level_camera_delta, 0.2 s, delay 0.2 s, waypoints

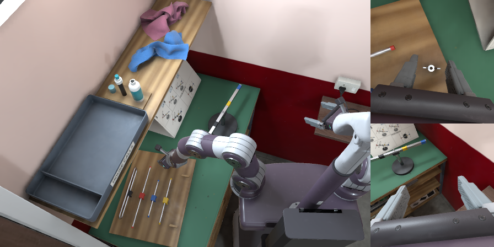R 454 1141 701, -48 57 66, 76 -10 64, 94. L -235 1429 648, -42 81 41, 70 0 71, 54. Base. Camera 1475, -8 86 51, 100 9 0

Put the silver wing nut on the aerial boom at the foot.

R501500500500500500500 L500511501500500500500 B501500500
